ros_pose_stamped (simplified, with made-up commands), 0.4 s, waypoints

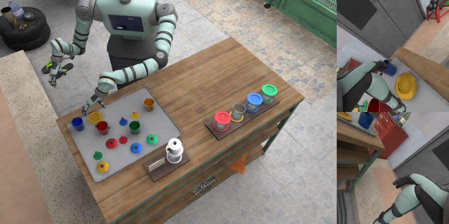R 425 -369 793, 0 0 -100, 94 -33 0, 81, tips 13 -10 103, 18 89 104, 3 90 105. L 633 -79 838, -2 4 -100, -58 81 4, 81, tips 4 -1 105, 18 -110 90, 3 -106 101. Base. Camera 1384 381 1961, -57 -6 -82, -11 99 0
right_pose: {position: {x: 0.4249, y: -0.3685, z: 0.7934}, orientation: {x: -0.816, y: -0.578, z: 0.000, w: 0.002}}
right_gripper: {position: 0.0806}
right_thumb: {thumb_x: 0.0126, thumb_y: -0.0103, thumb_z: 0.1033}
right_index: {index_x: 0.0178, index_y: 0.0890, index_z: 0.1043}
right_middle: {middle_x: 0.0034, middle_y: 0.0896, middle_z: 0.1053}
left_pose: {position: {x: 0.6327, y: -0.0788, z: 0.8382}, orientation: {x: 0.307, y: -0.951, z: -0.021, w: 0.006}}
left_gripper: {position: 0.0806}
left_thumb: {thumb_x: 0.0037, thumb_y: -0.0013, thumb_z: 0.1051}
left_index: {index_x: 0.0177, index_y: -0.1099, index_z: 0.0898}
left_middle: {middle_x: 0.0030, middle_y: -0.1063, middle_z: 0.1014}
base: {forward: 0.0000, left: 0.0000, turn_left: 0.000}

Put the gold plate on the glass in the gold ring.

right_pose: {position: {x: 0.4249, y: -0.3680, z: 0.7936}, orientation: {x: -0.816, y: -0.578, z: -0.001, w: 0.001}}
left_pose: {position: {x: 0.6339, y: -0.0911, z: 0.8007}, orientation: {x: 0.291, y: -0.956, z: -0.018, w: 0.007}}
left_thumb: {thumb_x: 0.0036, thumb_y: -0.0014, thumb_z: 0.1051}
left_index: {index_x: 0.0178, index_y: -0.1092, index_z: 0.0904}
left_middle: {middle_x: 0.0030, middle_y: -0.1055, middle_z: 0.1014}
base: {forward: -0.0001, left: 0.0003, turn_left: 0.000}
